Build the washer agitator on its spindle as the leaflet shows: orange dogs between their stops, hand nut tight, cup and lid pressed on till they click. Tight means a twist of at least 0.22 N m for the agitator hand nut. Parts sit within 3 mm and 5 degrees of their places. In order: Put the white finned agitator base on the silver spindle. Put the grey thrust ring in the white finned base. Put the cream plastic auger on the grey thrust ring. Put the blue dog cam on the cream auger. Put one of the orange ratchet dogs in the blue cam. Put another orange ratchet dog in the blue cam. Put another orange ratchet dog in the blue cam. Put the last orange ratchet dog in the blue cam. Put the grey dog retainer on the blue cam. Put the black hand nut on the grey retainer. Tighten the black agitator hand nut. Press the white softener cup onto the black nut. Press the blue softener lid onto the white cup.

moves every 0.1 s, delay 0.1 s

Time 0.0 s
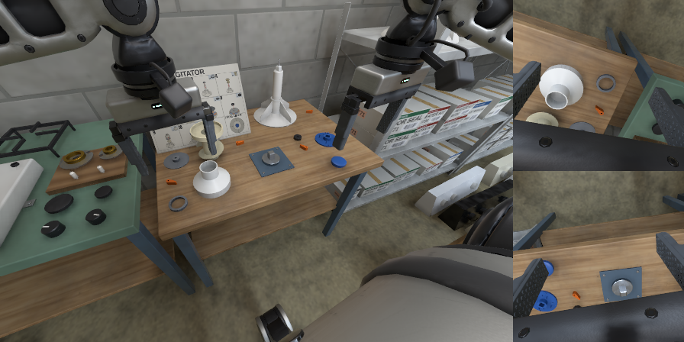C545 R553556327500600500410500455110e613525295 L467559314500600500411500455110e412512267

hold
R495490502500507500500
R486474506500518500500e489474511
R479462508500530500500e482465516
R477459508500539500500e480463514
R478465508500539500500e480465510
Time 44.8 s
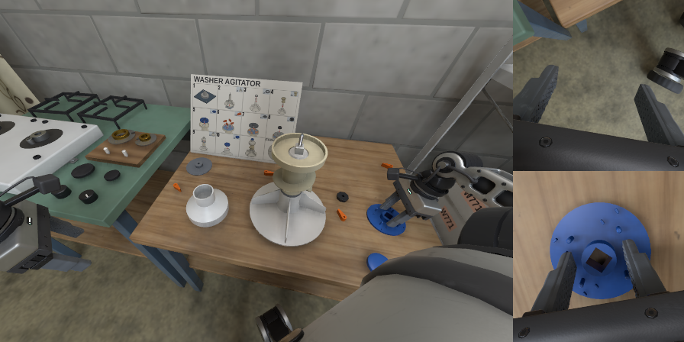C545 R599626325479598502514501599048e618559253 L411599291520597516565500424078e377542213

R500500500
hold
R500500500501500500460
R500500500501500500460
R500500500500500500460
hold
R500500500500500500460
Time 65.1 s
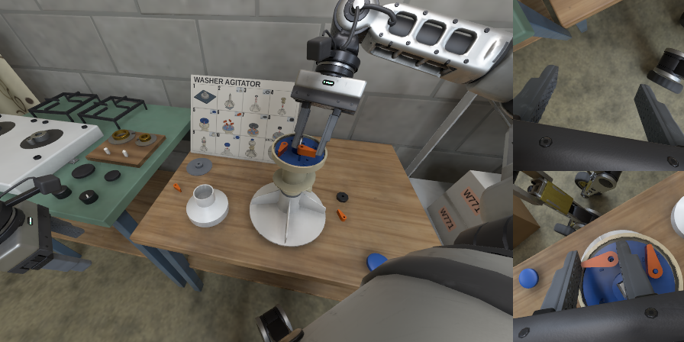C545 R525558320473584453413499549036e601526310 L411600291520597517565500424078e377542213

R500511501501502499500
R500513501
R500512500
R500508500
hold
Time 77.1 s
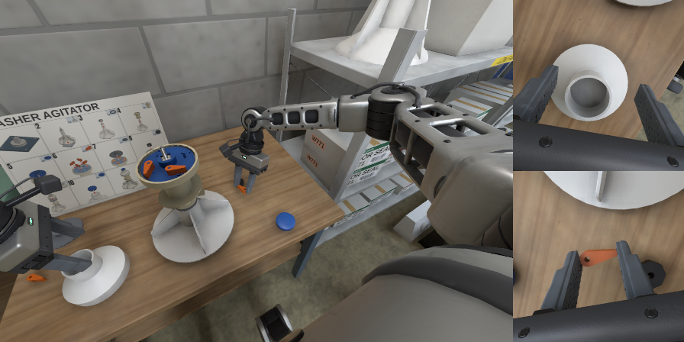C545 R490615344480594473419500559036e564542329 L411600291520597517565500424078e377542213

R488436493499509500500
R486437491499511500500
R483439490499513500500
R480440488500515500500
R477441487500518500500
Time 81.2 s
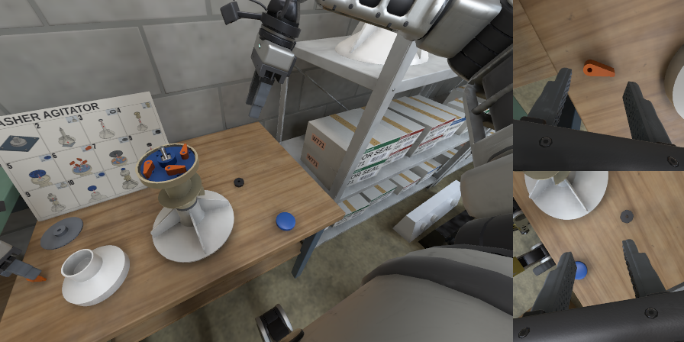C545 R502551347467594495487500599048e584516321 L368619285500600500599500490053e378546216

R521503510
R507501504
hold
hold
L500509499
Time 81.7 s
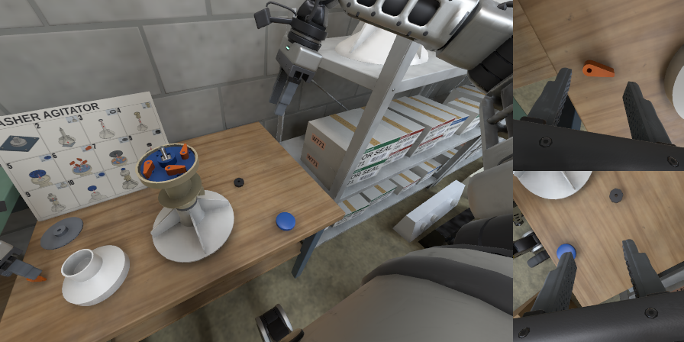C545 R512553353468594495486500599048e589518318 L368619285500600500599500489053e378546216

L500518499500499500500
L501521499
L500518501
L500511500
hold
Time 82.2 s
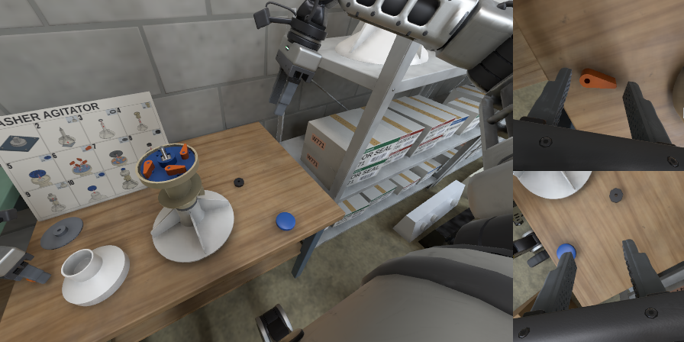C545 R512553353468595495487500599048e589518318 L368627285500600500600500490053e379549217

L500500500
hold
L500500500500500500460
L500500500500500500460
L500500500500500500463
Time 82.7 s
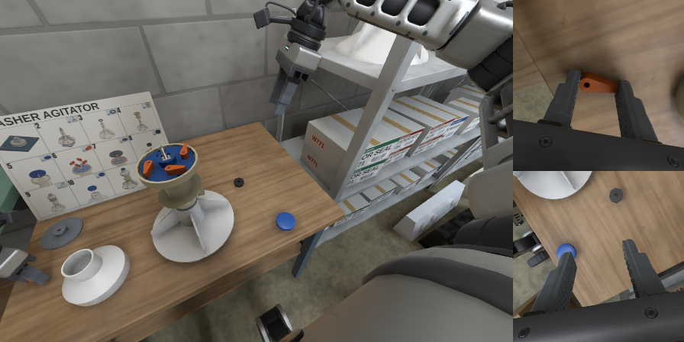C545 R512553353468595495487500599048e589518318 L368628285500600500600500490036e379549217

hold
L500498500
L500486500500501500500
L502473502500504500500
L511464506500515500500
L521460511500526500500
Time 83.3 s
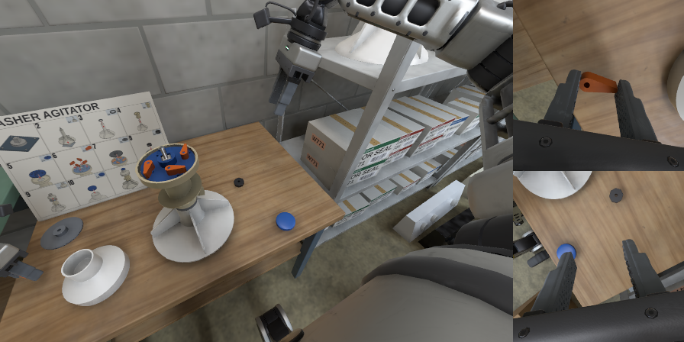C545 R512553353468595495487500599048e589518318 L369620285500600500599500485036e378547216

L529456516500532500500e498482509
L535453519500534499500e500484516
L539453521499536499500e502486520
L540455522499537500500
L541457522500538500500
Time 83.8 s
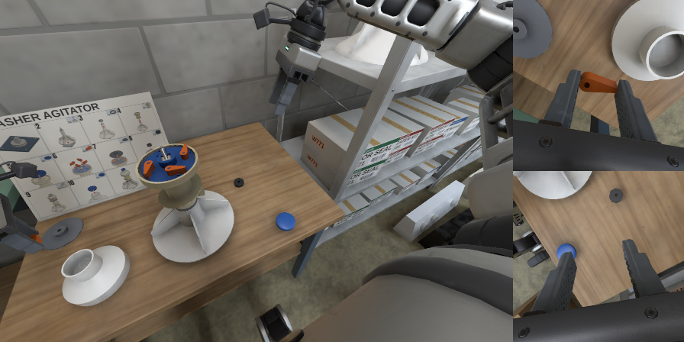C545 R512553353468595495487500599048e589518318 L387596295500600500571500429036e378539222

L542457522500540500500
L542458523500542500500
L542458524500543500500
L543460524500543500500
L544461524500544500500
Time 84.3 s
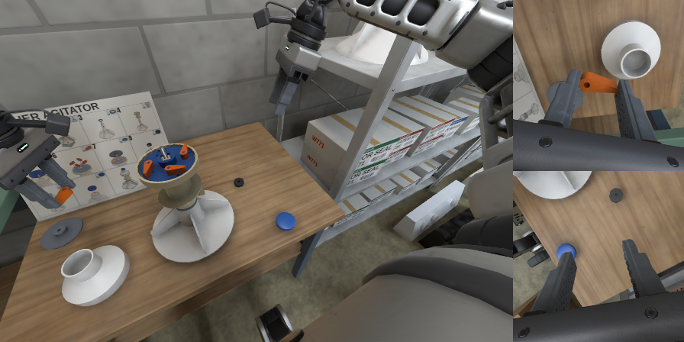C545 R512553353468595495487500599048e589518318 L409572307500600500500500400036e383531239

L545462524500545500500e526470536
L546463525500545500500e530467534
L547465526500546499500e535467532
L547469526500546499500e538474530
L544478524501544500500e538484528
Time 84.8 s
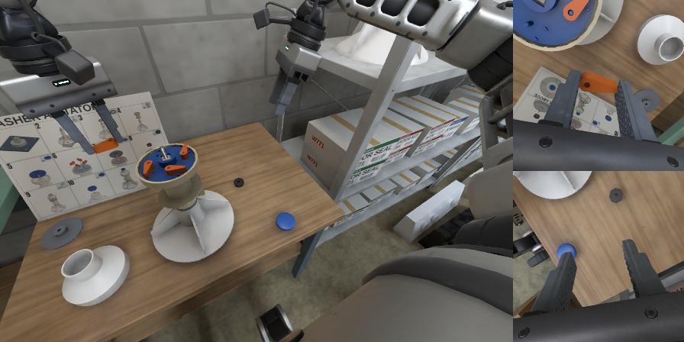C545 R512553353468595495487500599048e589518318 L435552321500600500425500434036e398516258

L539489521501541500500e535486522
L526505514500532500500e522493513
L513517507501521500500
L504526503501510499500
L500527501
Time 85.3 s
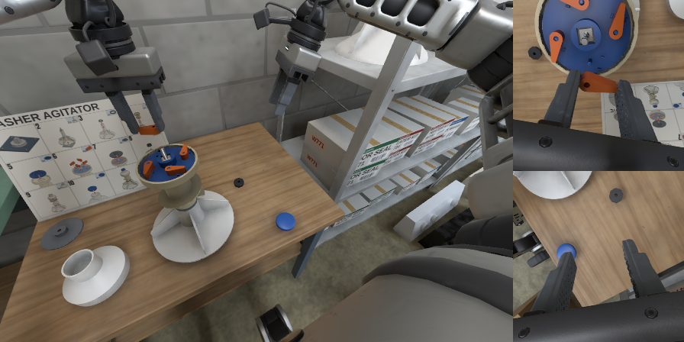C545 R512553353468595495487500599048e589518318 L449553328500600500401500487036e413511268

L500517500500500500500
hold
L500500500
hold
L500501500
L499505500
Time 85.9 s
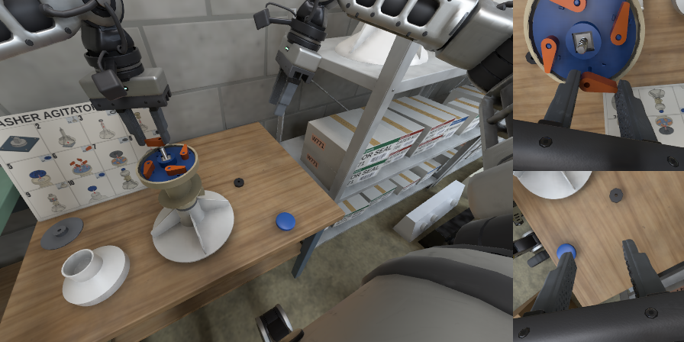C545 R512553353468595495487500599048e589518318 L449559329500600500401501488036e411515268

L499510499501501500500
L499513499
L500512500
L500508500
hold
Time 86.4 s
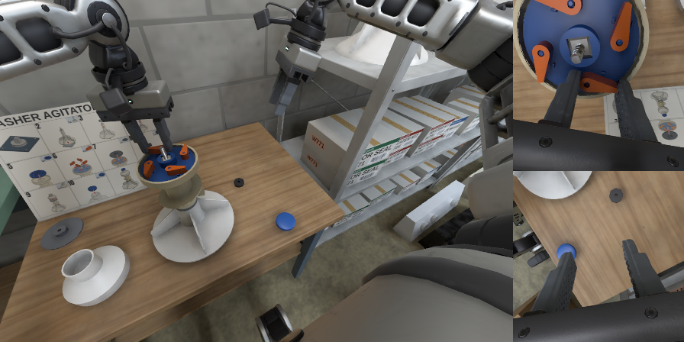C545 R512553353468595495487500599048e589518318 L449564328501600501401501488036e410517268

hold
hold
L500500500500500500512
hold
hold
hold
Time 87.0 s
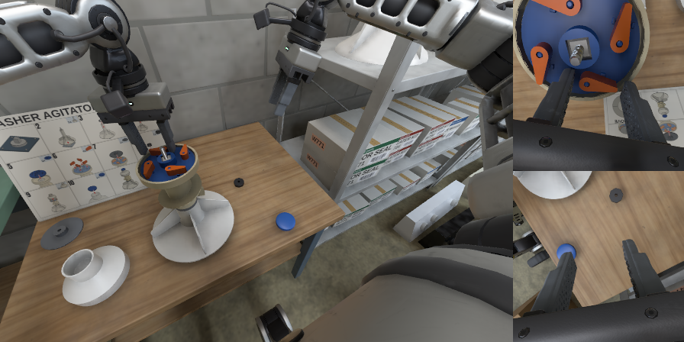C545 R512553353468595495487500599048e589518318 L449565328501600501401501488048e410518268

L500498500
L500488500
L500478501
L500475500
L500478500
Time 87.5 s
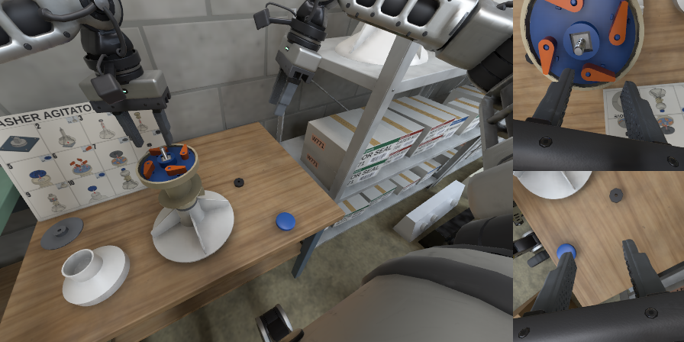C545 R512553353468595495487500599048e589518318 L449558329501600501401501489048e410515268

L500487500
hold
hold
L480497496498486500500
L459496492496470499500
